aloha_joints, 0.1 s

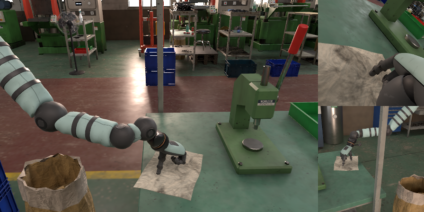R joints 18 34 58 -50 -53 2, 622 -41 832, 1 1 -100, 86 50 1, 72, tips 14 -13 122, 26 104 124, 5 43 74, -11 40 66, -27 38 60. Torso joints 313. Base. Camera 569 -749 1409, 1 91 -42, 100 -1 -1
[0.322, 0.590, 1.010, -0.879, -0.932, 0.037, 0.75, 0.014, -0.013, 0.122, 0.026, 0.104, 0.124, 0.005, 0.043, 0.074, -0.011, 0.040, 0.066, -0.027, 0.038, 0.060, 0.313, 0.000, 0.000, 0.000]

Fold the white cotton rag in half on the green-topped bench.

[0.285, 0.514, 1.131, -0.730, -0.970, 0.081, 0.57, 0.017, -0.009, 0.123, 0.025, 0.097, 0.126, 0.005, 0.043, 0.074, -0.011, 0.040, 0.066, -0.027, 0.038, 0.060, 0.312, 0.000, 0.000, 0.000]
